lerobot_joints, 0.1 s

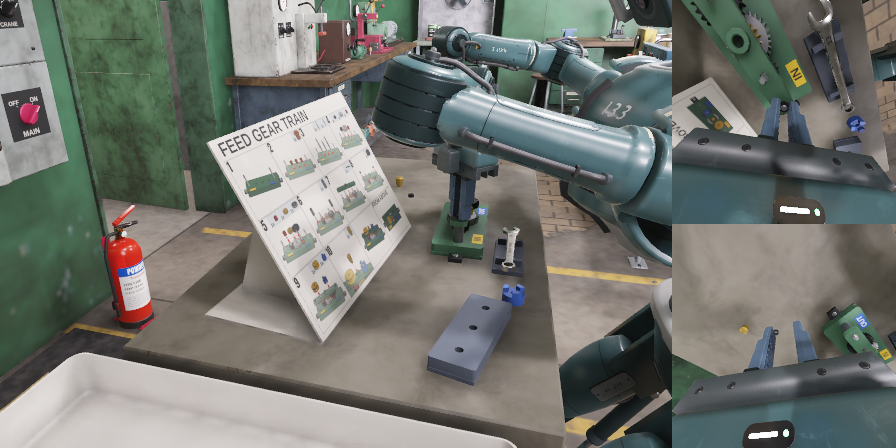R joints 120 75 -105 114 -77 100 -18, 380 -349 987, 1 0 -100, -84 54 0, 26. L joints 106 7 -93 109 -75 84 -34, 314 -49 940, 0 0 -100, -72 69 0, 13. Torso joints 316. Base. Camera 260 812 1274, 29 -88 -39, -95 -30 -2
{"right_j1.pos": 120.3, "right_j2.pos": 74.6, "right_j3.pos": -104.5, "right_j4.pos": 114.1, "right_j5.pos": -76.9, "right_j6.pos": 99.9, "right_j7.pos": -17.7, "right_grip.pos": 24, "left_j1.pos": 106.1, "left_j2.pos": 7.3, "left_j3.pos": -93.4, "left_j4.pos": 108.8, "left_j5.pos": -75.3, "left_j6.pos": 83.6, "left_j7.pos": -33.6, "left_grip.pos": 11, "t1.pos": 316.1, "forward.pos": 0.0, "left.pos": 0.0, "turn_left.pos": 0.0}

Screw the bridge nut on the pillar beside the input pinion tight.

{"right_j1.pos": 120.3, "right_j2.pos": 74.5, "right_j3.pos": -104.5, "right_j4.pos": 114.1, "right_j5.pos": -76.9, "right_j6.pos": 99.9, "right_j7.pos": -17.7, "right_grip.pos": 24, "left_j1.pos": 103.4, "left_j2.pos": 7.6, "left_j3.pos": -91.1, "left_j4.pos": 108.8, "left_j5.pos": -77.2, "left_j6.pos": 86.2, "left_j7.pos": -62.6, "left_grip.pos": 0, "t1.pos": 316.2, "forward.pos": 0.1, "left.pos": -0.1, "turn_left.pos": 0.0}
